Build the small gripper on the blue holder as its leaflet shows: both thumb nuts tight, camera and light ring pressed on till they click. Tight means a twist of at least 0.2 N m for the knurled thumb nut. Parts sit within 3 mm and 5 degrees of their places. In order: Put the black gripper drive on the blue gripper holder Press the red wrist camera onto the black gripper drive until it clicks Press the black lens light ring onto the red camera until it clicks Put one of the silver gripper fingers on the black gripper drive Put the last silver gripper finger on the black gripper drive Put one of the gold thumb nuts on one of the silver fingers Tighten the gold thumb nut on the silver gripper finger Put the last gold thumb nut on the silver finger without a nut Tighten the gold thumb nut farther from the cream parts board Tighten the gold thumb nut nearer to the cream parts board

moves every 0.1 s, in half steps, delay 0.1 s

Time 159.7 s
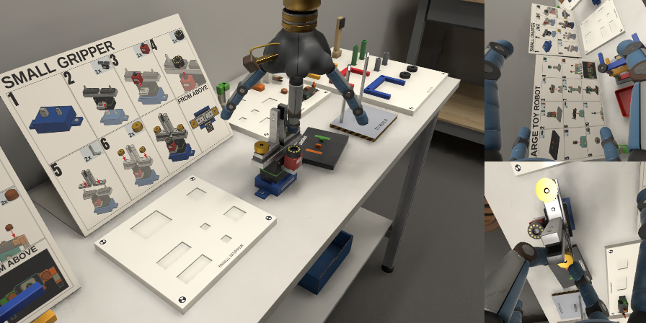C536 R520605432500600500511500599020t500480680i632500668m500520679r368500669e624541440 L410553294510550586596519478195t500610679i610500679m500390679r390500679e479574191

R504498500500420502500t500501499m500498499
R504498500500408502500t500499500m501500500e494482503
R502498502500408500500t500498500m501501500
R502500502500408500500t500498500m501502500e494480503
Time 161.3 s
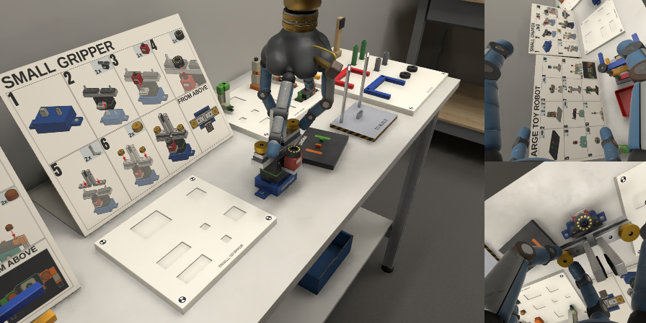C536 R520605432500600500410500544021t500479679i641500662m501520678r361500663e625534442 L410553294510550586596519478195t500610679i610500679m500390679r390500679e479574191

R502498500500592500500i495500504r505500504e496514496
R504498500500592500500
R504500500500592500500i496500503r503500502e496516496
R504500500500592500500
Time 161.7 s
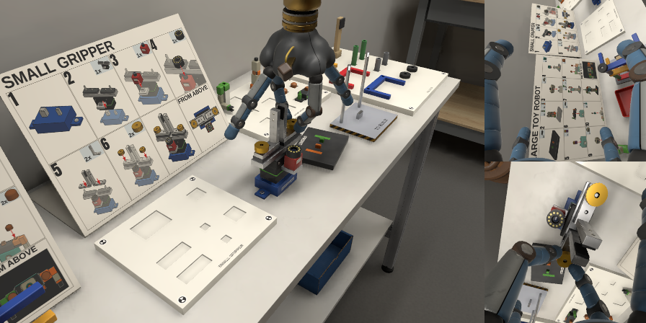C536 R520605432500600500462500592021t500480679i636500666m500521678r366500667e625537441 L409553294510550586596519478195t500610679i610500679m500390679r390500679e479574191

R504498500500578500500t500502499i499500500m499497499
R502498500500512500500t500501500i501500499m500499500r499500500e494500499
R502500500500442500500t500499500m499500500
R502498500500412502500m500501500e494484503
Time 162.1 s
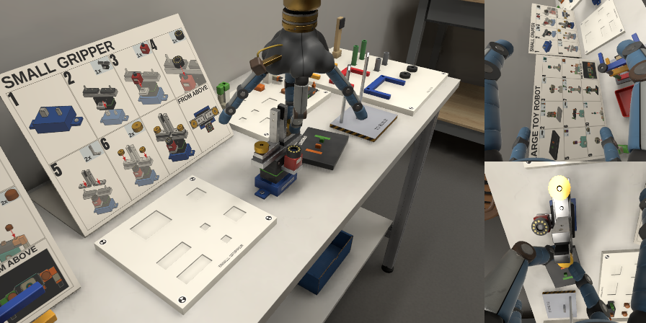C536 R520605432500600500489500599022t500479679i635500666m500521679r366500667e624539441 L410553294510550586596519478195t500610679i610500679m500390679r390500679e479574191

R504498502500406502500t500498500m500502500r500500499
R504498502500406500500t500497500m501503500r499500499e496484502
R502500500500408500500t500497500r500500499
R502498500500408500500i503500498r497500498e496482502
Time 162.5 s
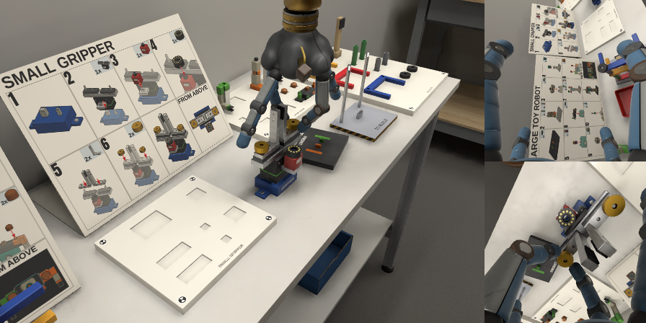C536 R520605432500600500426500567027t500477679i635500666m500523679r366500667e625536442 L410553294510550586596519478195t500610679i610500679m500390679r390500679e479574191

R504498500500408500500i507500495m500501500r493500495
R504498500500408500500t500505500i510500492m499496500r488500491e492486501
R502500500500408502500t500506500m499495500
R502498502500422502500t500506500m500495500e494488501
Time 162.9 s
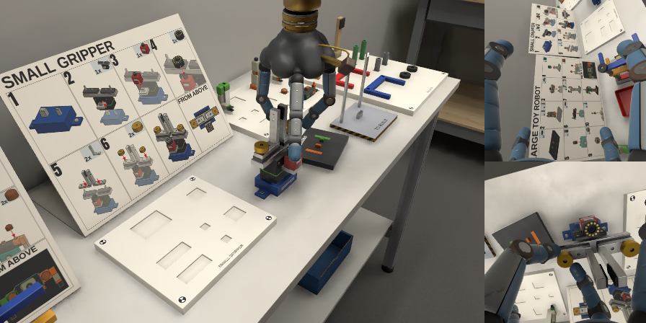C536 R520605432500600500400500501026t500478679i644500660m500523679r357500660e624532442 L410553294510550586596519478195t500610679i610500679m500390679r390500679e479574191

R504498500500490500500t500502498i501500499m500498498r498500498
R502498500500560500500t500503497i498500502m500496497r501500501
R502500500500588500500t500505498i495500504m500494497r503500503e492514497
R502498500500594500500i495500504r504500503
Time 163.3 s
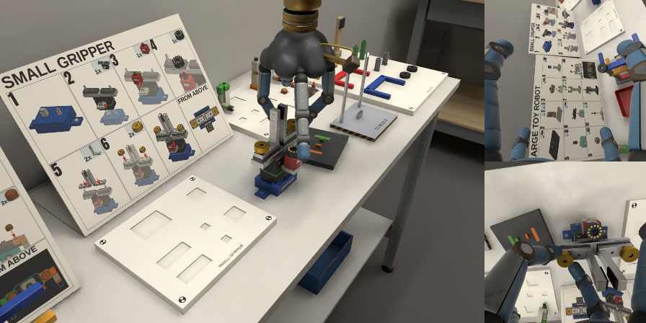C536 R520605432500600500400500509021t500479679i644500660m501520678r357500660e625532442 L410553294510550586596519478195t500610679i610500679m500390679r390500679e479574191

R502498500500594500500i496500503m498495499r504500503e494516497
R502500500500592500500i495500504m497495498r503500503
R502500500500592500500i494500504r505500504e496514496
R502500500500592500500
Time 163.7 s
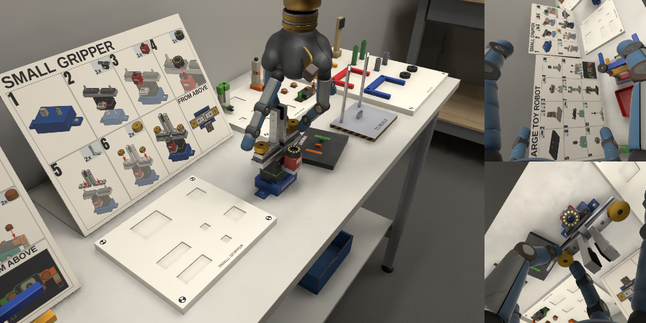C536 R520605432500600500431500573021t500480680i638500665m502520679r361500664e624535442 L410553294510550586596519478195t500610679i610500679m500390679r390500679e479574191

R504498502500592500500i497500502m495495498r502500502e498516496
R504498502500592500500i498500502m497495498
R504498502500586500500e496516496
R502500500500552502500i498500501r498500499
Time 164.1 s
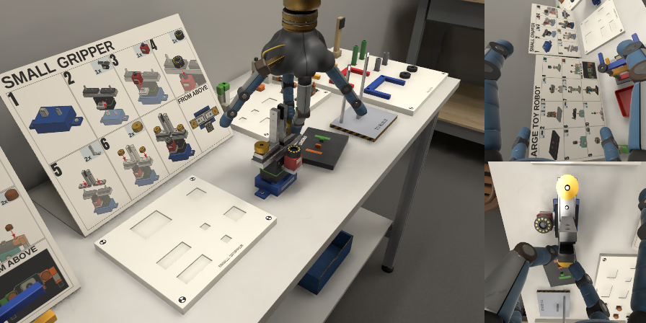C536 R520605432501600500496500600021t500480680i633500668m501521679r364500666e624539441 L410553294510550586596519478195t500610679i610500679m500390679r390500679e479574191

R502500500500516502500i501500499
Ri501500499m499494497
Ri499500500m500494497
Rt500504498m500495498
R502498500500500500500t500491503i496500503m500508503r502500501
Rt500464508i490500506m500538508r506500504
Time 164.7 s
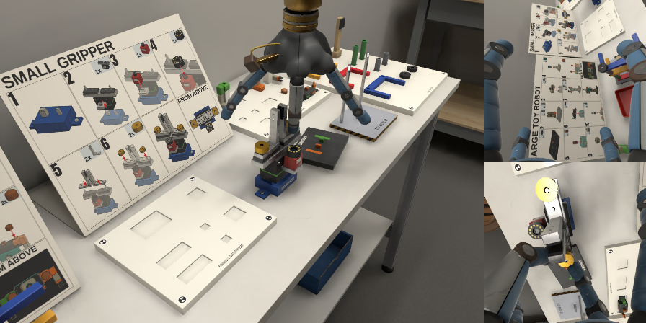C536 R520605432500600500511500599021t500480680i631500669m499521679r365500666e625540441 L410553294510550586596519478195t500610679i610500679m500390679r390500679e479574191

Rt500434505i483500508m501562506r514500508
R504502500t500427498i482500508m501573497r518500508
Rt500450493m501555492r513500505
Rt500475493m500532492r507500501
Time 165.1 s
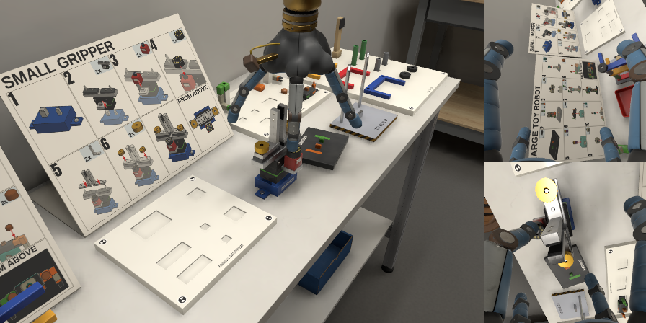C536 R520605432500600500511500599141t500417686i615500677m500578687r381500677e625540441 L409553294510550586596519478195t500610679i610500679m500390679r390500679e479574191

Rt500489496r503500500
Rt500494497
Rt500505499i496500500m500499499r504500500
R502498500500496500500t500515500i491500500m500492500r509500500
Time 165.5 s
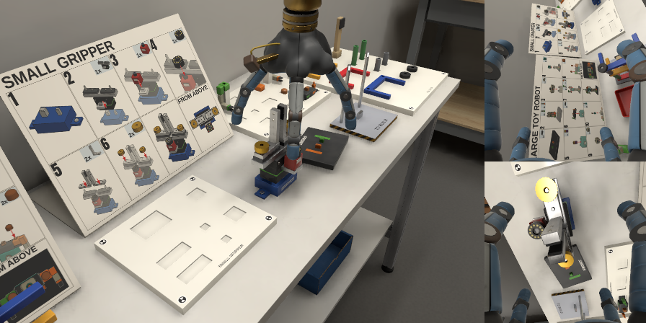C536 R520605432500600500511500599195t500390679i610500679m500609679r390500679e625540441 L410553294510550586596519478195t500610679i610500679m500390679r390500679e479574191

R502498500500492500500t500513500i488500500m500488500r511500500
R504498500500490500500t500508500i489500500m500488500r511500500
R504500500500490500500t500504500i489500500m500489500r510500500
R504500500500490500500t500503500i489500500m500489500r510500500
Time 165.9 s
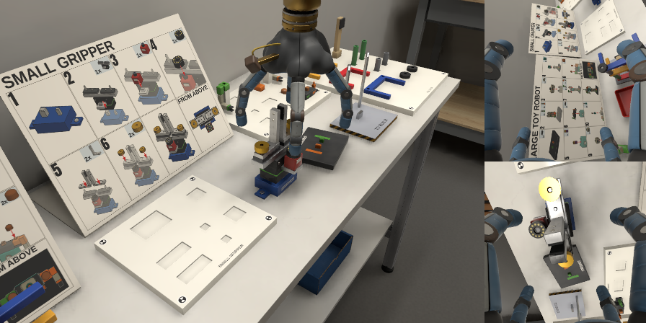C536 R520605432500600500506500600172t500405679i597500679m500597679r402500679e625540441 L409553294510550586596519478195t500610679i610500679m500390679r390500679e479574191

R502498500500490500500t500504500i489500500m500489500r510500500
R502498500500490500500t500506500i489500500m500489500r510500500
R502498500500490500500t500508500i489500500m500489500r510500500
R504498502500490502500t500508500i488500500m500489500r511500500
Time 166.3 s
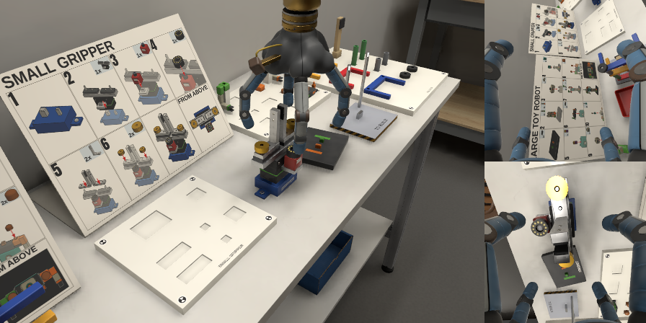C536 R520605432500600500498500600153t500411679i584500679m500583679r415500679e624540441 L410553294510550586596519478195t500610679i610500679m500390679r390500679e479574191

R504498502500490502500t500508500i488500500m500489500r511500500
R504498500500490500500t500508500i488500500m500488500r511500500
R502498500500490500500t500508500i488500500m500488500r511500500e494492501
R502498500500490500500t500509500i488500500m500488500r512500500
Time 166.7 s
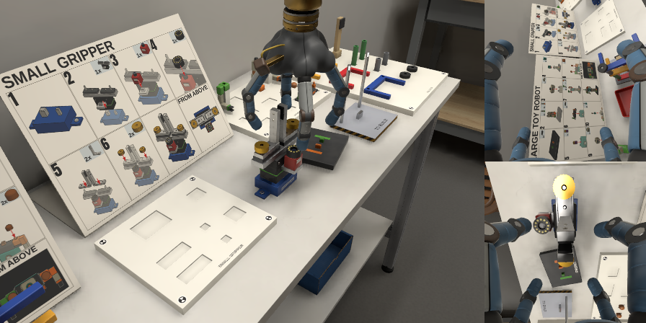C536 R520605432500600500490500599129t500421679i570500679m500570679r428500679e625539441 L410553294510550586596519478195t500610679i610500679m500390679r390500679e479574191

R502498500500490500500t500509500i488500500m500488500r512500500
R504500500500490500500t500511500i488500500m500488500r513500500
R504498502500490500500t500512500i488500500m500487500r513500500
R504498502500490500500t500512500i487500500m500487500r513500500
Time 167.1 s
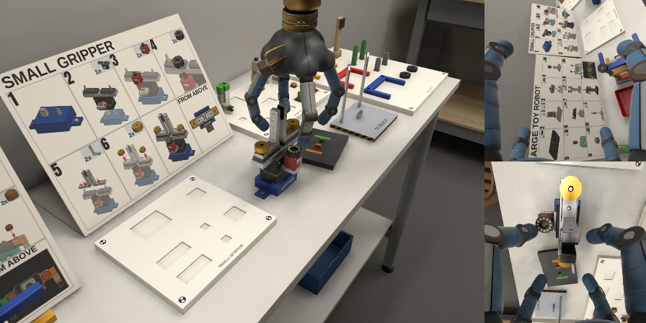C536 R520605432500600500482500598102t500433679i555500679m500555679r442500679e625538441 L409553294510550586596519478195t500610679i610500679m500390679r390500679e479574191

R502498500500490500500t500513500i487500500m500487500r513500500
R502498500500490500500t500513500i487500500m500487500r514500500
R502498500500492500500t500513499i487500499m500487499r514500499
R504500500500492500500t500513499i487500499m500487499r514500499
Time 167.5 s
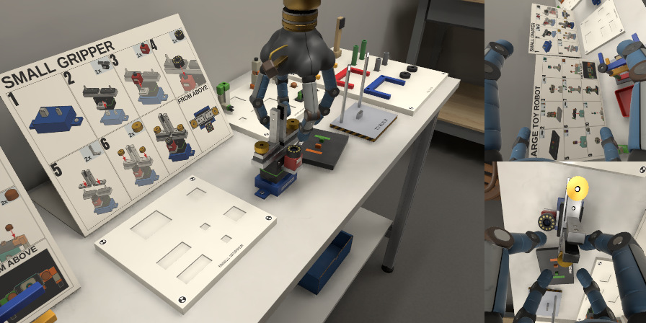C536 R520605432500600500474500597070t500450679i540500679m500540679r458500680e624538441 L410553294510550586596519478195t500610679i610500679m500390679r390500679e479574191

R504500500500490502500t500513500i494500500m500494500r506500500
R504498500500490502500t500511500i495500500m500495500r505500500
R504498500500490500500t500504500i495500500m500495500r505500500
R502500500t500505500i495500500m500495500r506500500
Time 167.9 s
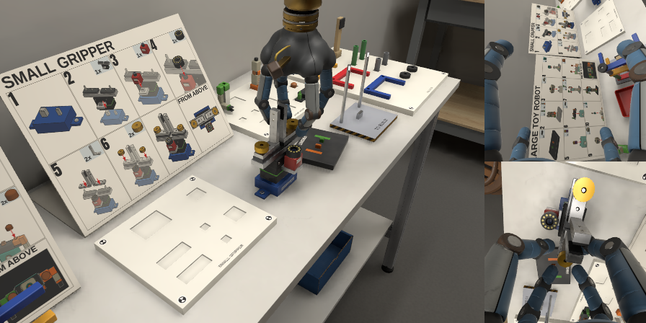C536 R520605432500600500467500595043t500466679i529500679m500529679r470500679e625538441 L410553294510550586596519478195t500610679i610500679m500390679r390500679e479574191

Rt500505500i495500500m500495500r506500500
Ri495500500m500495500r506500500
Rt500505500i495500500m500494500r506500500
Rt500505500i494500500m500494500r506500500
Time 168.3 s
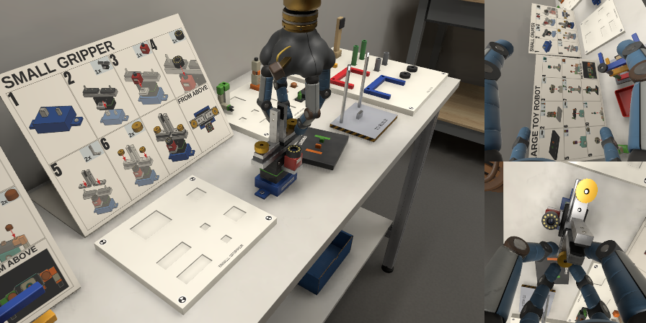C536 R520605432500600500465500594031t500472679i523500679m500523679r477500679e625538441 L409553294510550586596519478195t500610679i610500679m500390679r390500679e479574191

Rt500505500i494500499m500499499r506500499
R504500500t500505500i499500499r501500499
Rt500505500m500500499
R504500500500508500500t500505500
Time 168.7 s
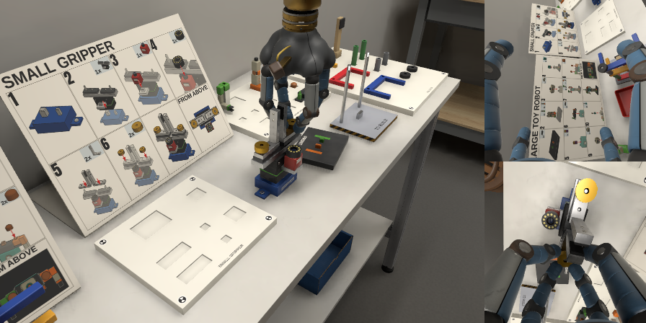C536 R520605432500600500465500594024t500478679i520500680m500521679r480500680e625538441 L410553294510550586596519478195t500610679i610500679m500390679r390500679e479574191

R502500500500514500500t500503500e492498499
R502498500500516500500t500509495i484500492m500484492r517500492
R504498500500518500500t500519488i470500482m499470481r531499481
R502500500500518500500t500526481i461501472m499461471r540499471
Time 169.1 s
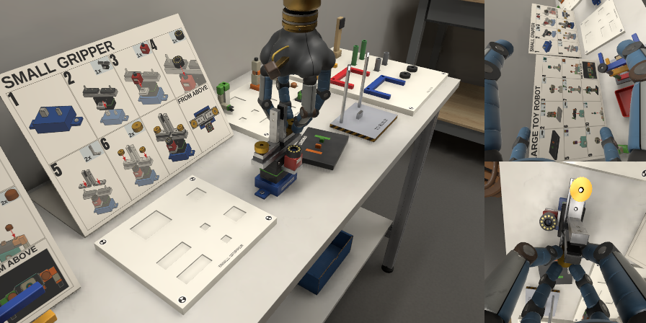C536 R520605432500600500473500596020t500481679i520500679m501521679r480501679e624538441 L410553294510550586596519478195t500610679i610500679m500390679r390500679e479574191

R502498502500518502500m498463472
R502496502500518502500t500525483m498463473r538498472
R502496500500518500500
R502498500500518500500i462503473m497464474
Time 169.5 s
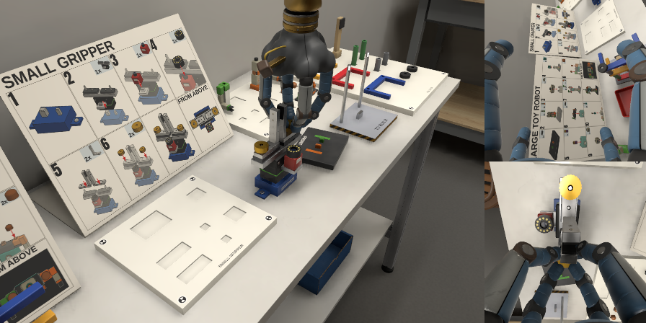C536 R520605432500600500487500599017t500482678i519499678m502519678r482501678e625539441 L410553294510550586596519478195t500610679i610500679m500390679r390500679e479574191

R502498502500518500500e498498500
R502496500500518500500
R502496500500518500500
R502498502500518502500
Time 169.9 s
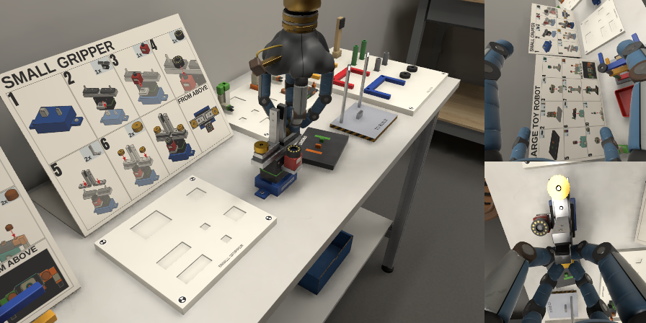C536 R520605432500600500500500600017t500482678i519499678m502519678r482502678e624539441 L410553294510550586596519478195t500610679i610500679m500390679r390500679e479574191

R502498502500518502500i462504472m496463473r537496472
R504496500500518500500
R502498500500516500500
R502498502500510500500
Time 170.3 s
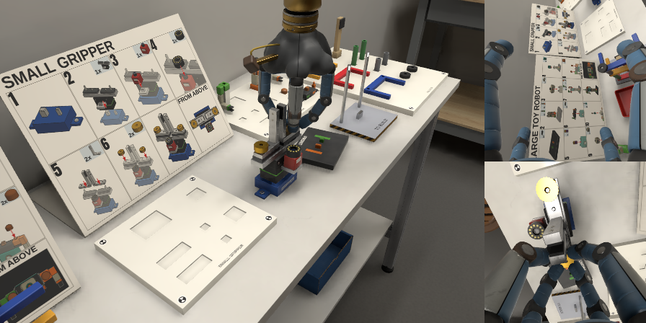C536 R520605432500600500513500599017t500482678i519499678m502519678r482501678e625540441 L410553294510550586596519478195t500610679i610500679m500390679r390500679e479574191

hold
Ri462505473m495463474r537496473
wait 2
R504496500t500513492i479503488m497480488r520497488
Rt500499500i499500500m500499500r501500500
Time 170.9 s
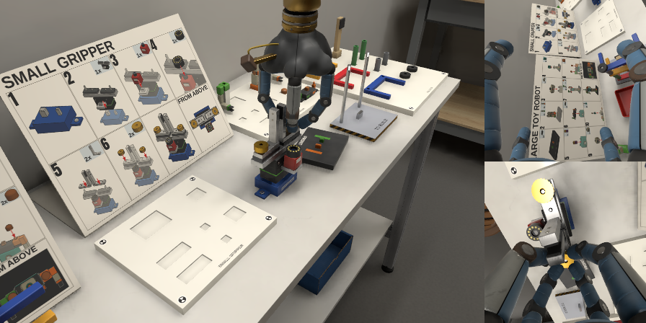C536 R520605432500600500517500599017t500482678i519499678m502519678r482501678e624541441 L410553294510550586596519478195t500610679i610500679m500390679r390500679e479574191

R502494500i501500500m500501500r499500500
R502494500t500499500i501500500m500501500r499500500
Rt500499499i501501499m500501499r499500499
Rt500498499i502501499m500502499r499500499
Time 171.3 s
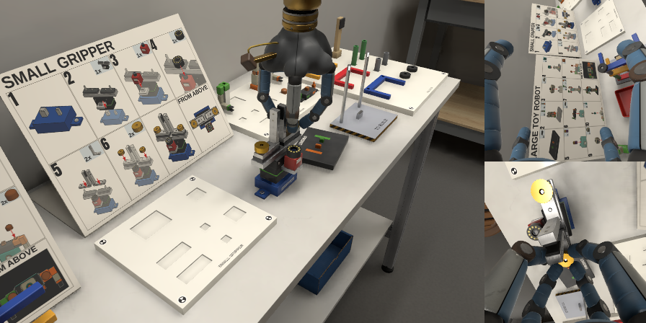C536 R520605432500600500517500598022t500479679i521498679m502521679r479502679e624541441 L410553294510550586596519478195t500610679i610500679m500390679r390500679e479574191

Rt500493499i508501499m499508499r492499499
R504498500500496500500t500491500i507501500m498507500r492499499
R502500500500472500500t500495501r494499500e494492501
R502500500500444500500m499502501
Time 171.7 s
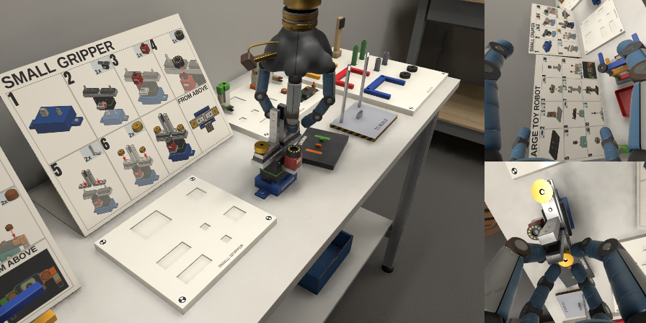C536 R520605432500600500516500599035t500473678i527499678m501527678r474501678e624540441 L410553294510550586596519478195t500610679i610500679m500390679r390500679e479574191

R504500500500432502500e496486502
R504500502500436502500t500502501i498500501m500499501r501500501
R504500502500462500500t500504500i496500500m500496500r504500500
R502500500498488500500t500505500i495500500m500495500r504500500
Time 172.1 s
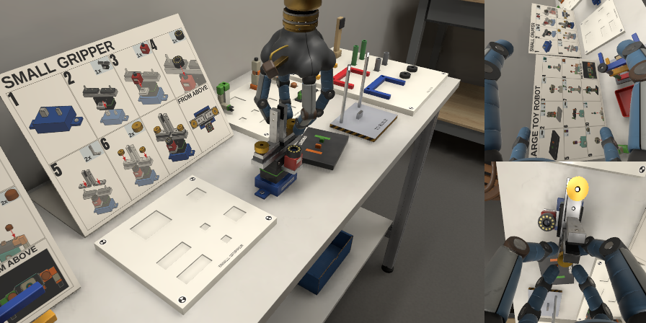C536 R520605432500600501470499595037t500472679i528500679m500529679r471500679e625537441 L409553294510550586596519478195t500610679i610500679m500390679r390500679e479574191

R502500500t500505500i494500500m500495500r505500500
R502500500500500500500t500505500i495500500m500495500r504500500
Rt500505500i495500500m500495500r505500500
R504498500t500505500i494500500m500494500r505500500
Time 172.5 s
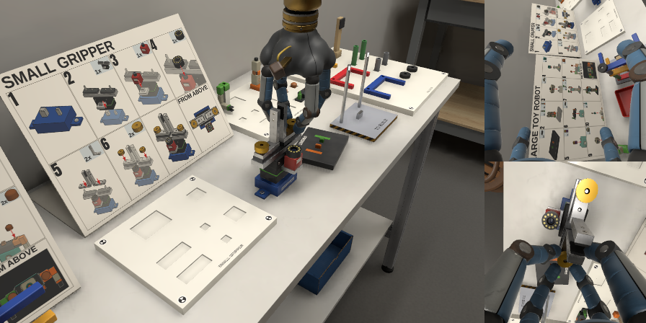C536 R520605432500600500464500593026t500478679i522500679m500523679r477500679e625538441 L410553294510550586596519478195t500610679i610500679m500390679r390500679e479574191

Rt500501499i498500499m500498499r501500499
R504500500500502500500t500511494i484500491m500484491r515499492
R504500500500508500500t500520487i471500480m500471480r528499481
R504498500500514500500m500472482r527500483
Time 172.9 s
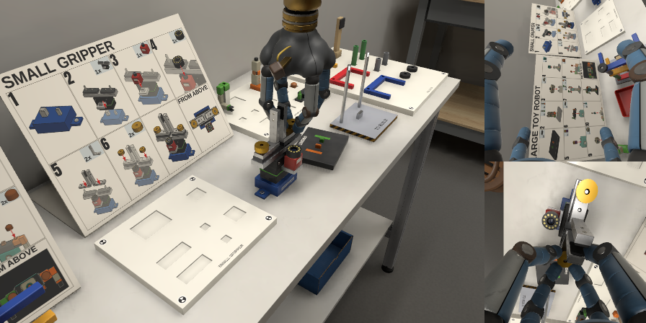C536 R520605432500600500465500594021t500480679i520500679m500521679r479500679e625538441 L409553294510550586596519478195t500610679i610500679m500390679r390500679e479574191

R504496502500518500500t500520488i471501481m500471481r528500482
R502496502500518500500t500522486i469501478m499468478r531500479
R502496500500516500500t500524484i465501475m499465475r534499476
R504496500500516500500t500525483i463501473m498464474r535499475e496496500
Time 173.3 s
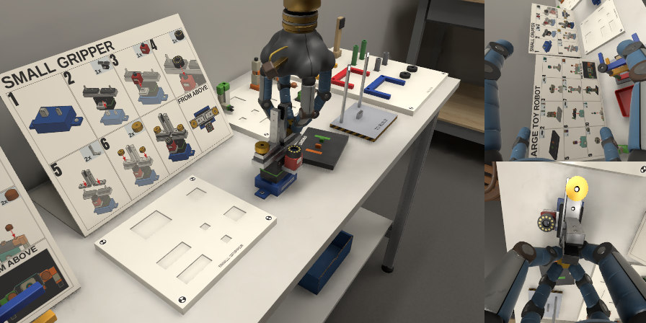C536 R520606432500600500477500597018t500482678i519499678m501520678r481501677e625539441 L409553294510550586596519478195t500610679i610500679m500390679r390500679e479574191

R504496500500518500500
R504496502500518500500i463503473r534497476
R504496502500516500500
R504496502500516500500i463505473m495464474r533495476
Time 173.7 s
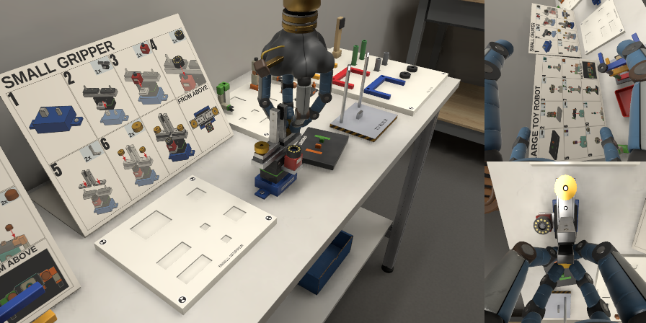C536 R520605432500600500491500600017t500482677i519497678m503519678r482503677e625539441 L409553294510550586596519478195t500610679i610500679m500390679r390500679e479574191

R502496500500518500500
R502496500500518502500m493465474r533494476
R502496502500516502500
R504496502500516500500i464508473m491465474r533492476
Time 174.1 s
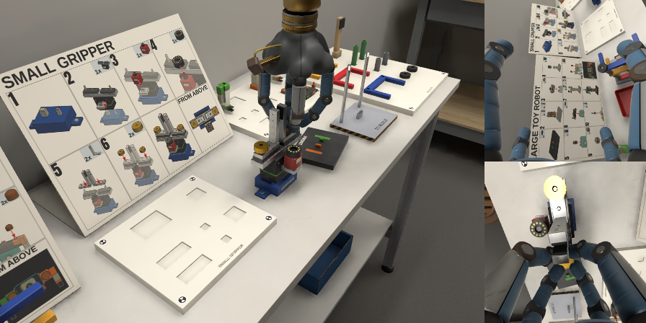C536 R520605431500600500504500600017t500482677i518496678m504519677r482504677e625540441 L410553294510550586596519478195t500610679i610500679m500390679r390500679e479574191

R504496502502518500500
R502496502502518500500t501524484i464510473m490465475r532490477e492496499
hold
R504496500500504500500
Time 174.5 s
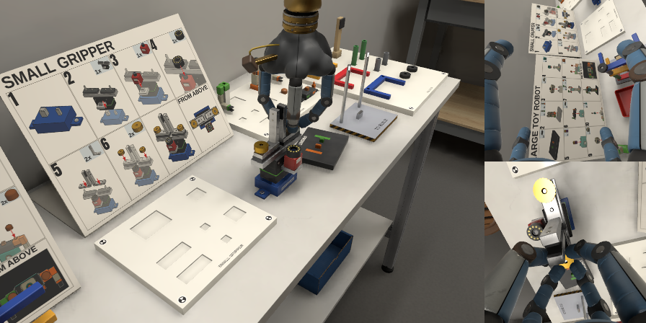C536 R520606432500600500516500599017t500482677i518496678m505519677r482504677e625541441 L409553294510550586596519478195t500610679i610500679m500390679r390500679e479574191

Rt501524484i464511473m489465475r532488477
hold
R502496502t501524484i464512473m488465475
Rt501524484i464513473m487465474r533487476
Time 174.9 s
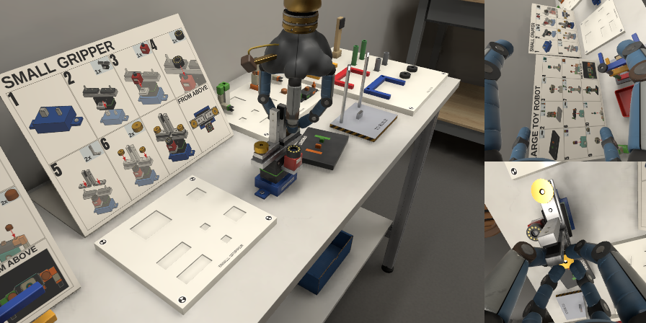C536 R520606431500600500517500598017t500482677i518496678m505519677r482504677e625541441 L410553294510550586596519478195t500610679i610500679m500390679r390500679e479574191

Rt501524484
Rt501524484
Rt501525484r533488476
Rt501525484m490465475
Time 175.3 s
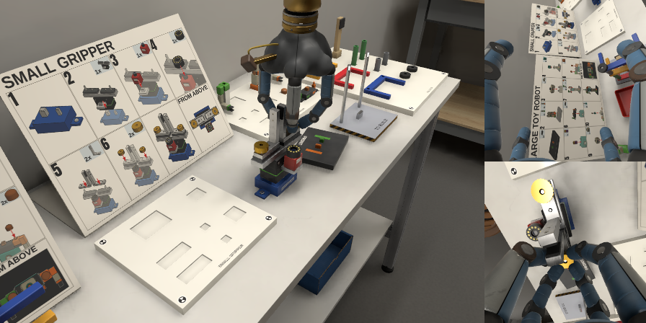C536 R520606432500600500517500599017t500482678i518499678m502519677r482502677e625541441 L410553294510550586596519478195t500610679i610500679m500390679r390500679e479574191

Rt501519488i472504481m496473482r526496483
R504494502t500507496i490503495m497490495r509497495
Rt500499500i500499500m500501500r500501500
R504494500t500499500i501500500r499500500
R502494500t500499499i501501499m500502499r499500499
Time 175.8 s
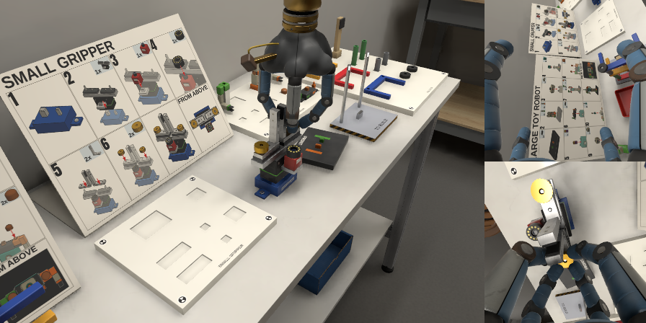C536 R520605432500600500517500598020t500480678i520498678m502520678r480502678e625540441 L409553294510550586596519478195t500610679i610500679m500390679r390500679e479574191

Rt500499499i501501499m500502499r498500499
Rt500495500i506501500m499506500r495499500
Rt500492500i508501500m499506501r493499501
Rt500492501i506501501m499505502
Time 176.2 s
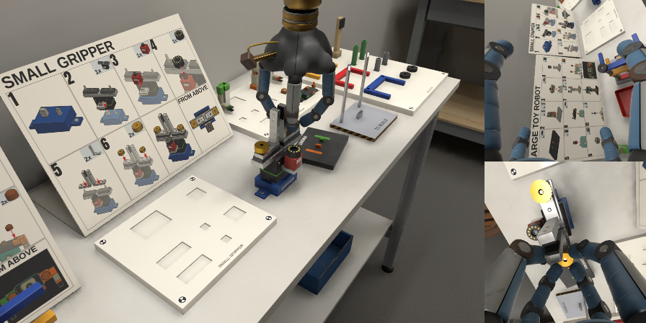C536 R520605432500600500518500598026t500478678i522499678m502523677r478502677e625540441 L410553294510550586596519478195t500610679i610500679m500390679r390500679e479574191

Rt500496501m499503501r497499501
Rt500500501r498499501
hold
hold
R504498500500486500500
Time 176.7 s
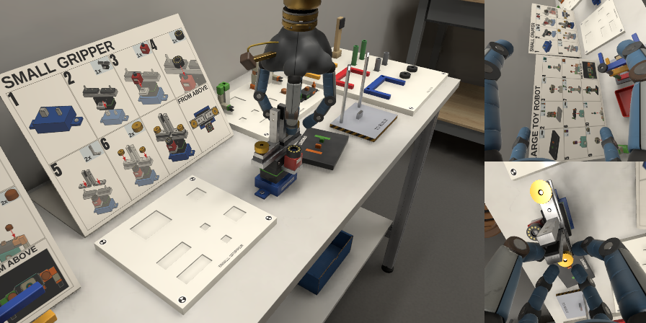C536 R520605432500600500518500598037t500471679i528500679m500528679r472500679e624540441 L410553294510550586596519478195t500610679i610500679m500390679r390500679e479574191

R504496500500474500500
R504496500500470500500
R502494500500470500500
R502484500500482500500e494484503
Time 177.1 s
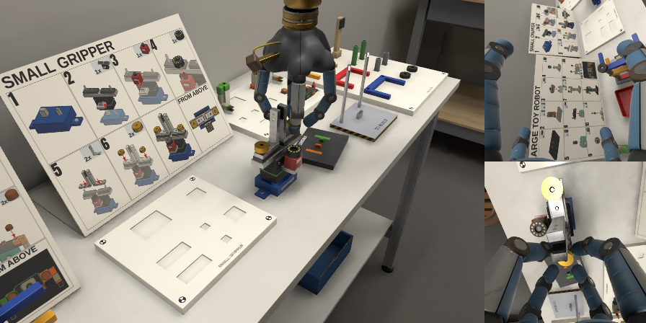C536 R520604432500600500502500600037t500471679i528500679m500528679r472500679e625540441 L410553294510550586596519478195t500610679i610500679m500390679r390500679e479574191

R504468502e496476504
R504442502e494470505
R500424496500498500500e486466504
R485426477500494500500e472460501
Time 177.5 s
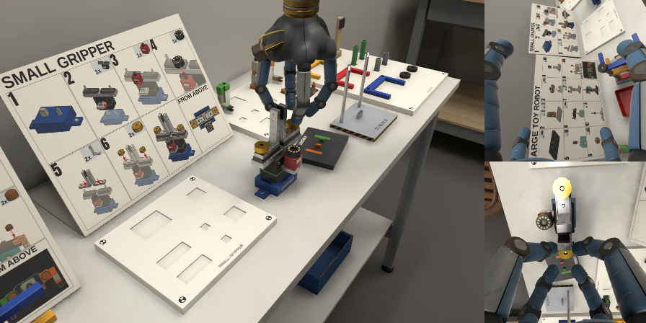C536 R520597432500600500494500600037t500471679i528500679m500528679r471500679e624535442 L409553294510550586596519478195t500610679i610500679m500390679r390500679e479574191

R469442457498490500500
R451470439500484500500
R444500430500480500500
R448526433500482500500e436510481
